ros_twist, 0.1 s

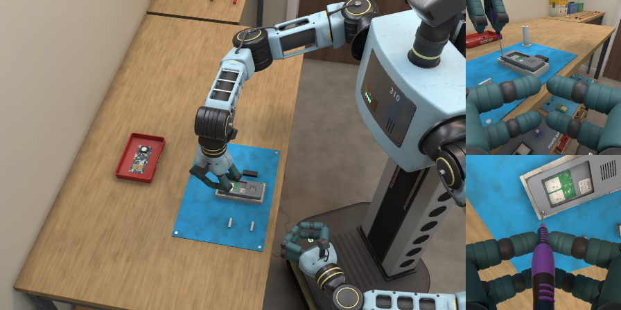R 517 -36 77, 1 2 -100, -64 77 1, 3, tips 18 -10 107, 19 9 107, -19 5 109, -19 -4 109. L 375 142 76, 11 -99 -12, -99 -11 0, 3, tips 19 10 109, 19 -10 109, -19 -10 109, -19 10 109. Base. Camera 707 680 1135, -19 -59 -79, -95 31 0

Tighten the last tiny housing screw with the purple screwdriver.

right_twist: {linear: {x: 0.009, y: -0.011, z: 0.000}, angular: {x: 0.02, y: 0.00, z: -0.64}}
right_gripper: {position: 0.000}
right_thumb: {thumb_x: 0.000, thumb_y: 0.000, thumb_z: 0.000}
right_index: {index_x: 0.000, index_y: 0.000, index_z: 0.000}
right_middle: {middle_x: 0.000, middle_y: 0.000, middle_z: 0.000}
right_ring: {ring_x: 0.000, ring_y: 0.000, ring_z: 0.000}
left_twist: {linear: {x: 0.000, y: 0.000, z: 0.000}, angular: {x: 0.00, y: 0.00, z: 0.00}}
left_gripper: {position: 0.003}
left_thumb: {thumb_x: 0.000, thumb_y: 0.000, thumb_z: 0.000}
left_index: {index_x: 0.000, index_y: 0.000, index_z: 0.000}
left_middle: {middle_x: 0.000, middle_y: 0.000, middle_z: 0.000}
left_ring: {ring_x: 0.000, ring_y: 0.000, ring_z: 0.000}
cmd_vel: {linear: {x: 0.000, y: 0.000}, angular: {z: 0.00}}
